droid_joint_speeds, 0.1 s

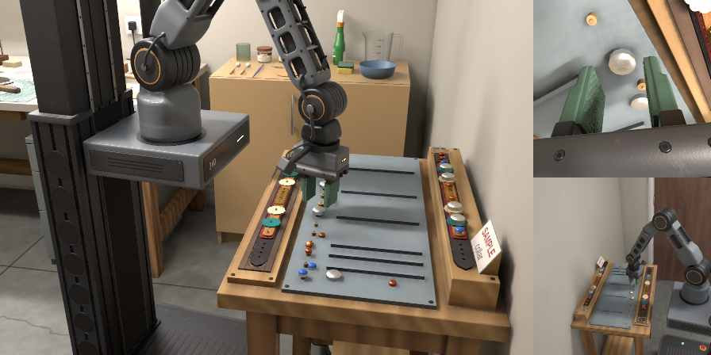R joints 16 32 119 0 29 -91, 435 -108 44, 0 0 -100, -97 26 0, 37. Torso joints 526. Base. Camera 654 -1089 528, -29 87 -41, 95 32 -1

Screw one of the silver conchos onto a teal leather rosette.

[0.00, 0.00, 0.00, 0.00, 0.00, 0.00, 0.60, 0.000, 0.000, 0.000, 0.00]
